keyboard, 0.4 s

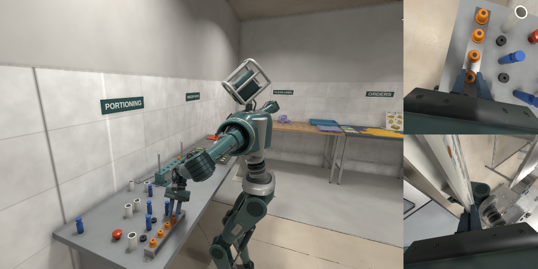R 349 451 1463, 13 68 -72, 80 -50 -33, 2. L -127 581 753, -17 89 -43, -92 0 39, 23. Base. Camera 638, 0 25 97, 100 -1 0

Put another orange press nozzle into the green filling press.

R> x2 L> r23 x5
